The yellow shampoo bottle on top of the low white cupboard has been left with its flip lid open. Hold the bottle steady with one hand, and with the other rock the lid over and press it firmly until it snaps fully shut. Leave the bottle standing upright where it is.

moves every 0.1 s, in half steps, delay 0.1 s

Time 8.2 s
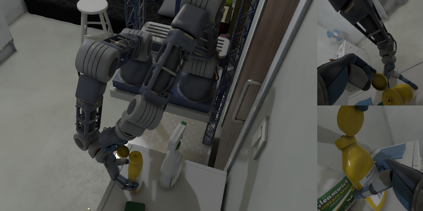C547 R495713365597526497496500400070t513496605i518580606m503578605r489580602e466625405 L480680368508600499600492496000t518463568i515461604m505464562r491466556e536588423

L550470494501500512500
L554482492501500516500
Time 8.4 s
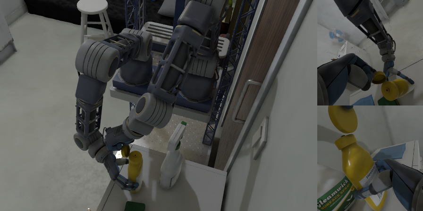C547 R495713365596526496496500400070t513496605i518580606m503578605r489580602e466625405 L483677367506600499600494496000t518463568i515461604m505464562r491466556e538586425

L554496492501500516500
L544510493500500513500
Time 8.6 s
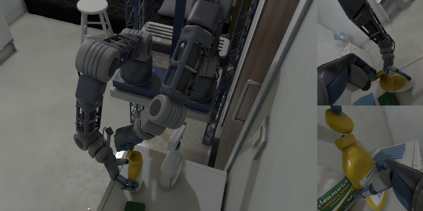C547 R495713365596526496496500400070t513496605i518580606m503578605r489580602e466625405 L490675366499600500600501496000t518463568i515461604m505464562r491466556e542586426

L534520494501500510500
L520526498
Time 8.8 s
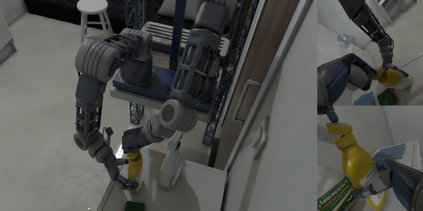C547 R495713365596526496496500400070t513496605i518580606m503578605r489580602e466625405 L494677365494600500600506496000t518463568i515461604m505464562r491466556e545586425

Rt499514501r501496501 L509526502
L497524503
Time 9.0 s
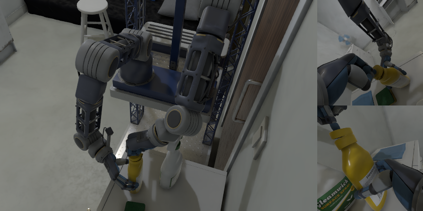C547 R495713365596526496496500400070t513496605i518580606m503578605r489580602e466625405 L496679365493600500600507496000t518463568i515461604m505464562r491466556e546587423

L495522504
L494524502i500498501
